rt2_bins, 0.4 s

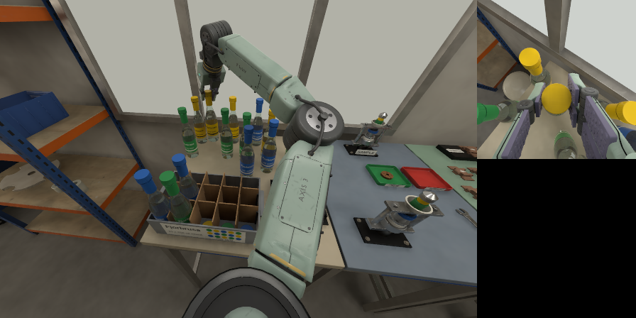R 894 208 259, 47 33 -82, 58 -81 0, 29. Base. Head 6 42. Camera 240 9 507, 74 8 -67, 11 -99 0

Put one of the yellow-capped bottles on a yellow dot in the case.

0 65 139 164 128 128 172 255 128 128 128 128 128
